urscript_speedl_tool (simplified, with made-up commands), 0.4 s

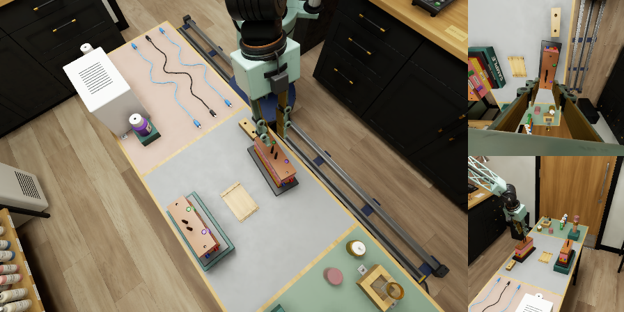R 74 586 302, 15 94 -29, 88 1 47, 37. Base. Camera 815, -5 93 38, 100 6 0

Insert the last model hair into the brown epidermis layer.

speedl(in_tool([0.022, 0.037, -0.118, 0.00, 0.02, 0.01]), a=5)
rq_move(110)
set_base([0.000, 0.000, 0.000])
